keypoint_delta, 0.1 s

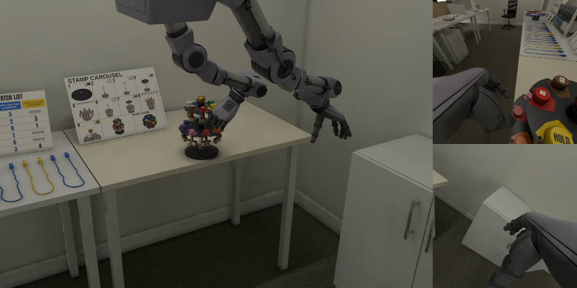R 392 617 1456, 0 100 0, 87 0 49, 96, tips 15 -12 123, 26 105 124, 5 106 125, -16 106 122, -40 102 103. L -13 643 1630, -37 84 40, 53 -16 83, 18, tips 15 -23 124, 23 -70 126, 5 -43 74, -11 -40 66, -27 -38 60. Base. Camera 1608, 0 41 91, 100 -1 0

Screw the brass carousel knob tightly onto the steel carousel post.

R500500500 L497508504497501497502499504t500500500i500500499m500499500r500500500l500500500 B500500500
